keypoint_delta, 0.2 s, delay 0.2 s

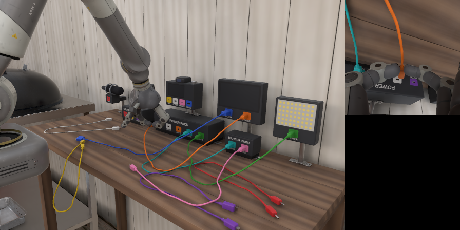R -78 324 1069, 17 92 35, -89 -1 46, 6, tips 0 -17 157, 30 116 164, 0 12 160, -30 126 156. Base. Camera 392, 0 25 97, 100 0 0

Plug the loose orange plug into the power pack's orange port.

R534531507520498483536500486t500512493i500505495m500480487r500500500 B500500500
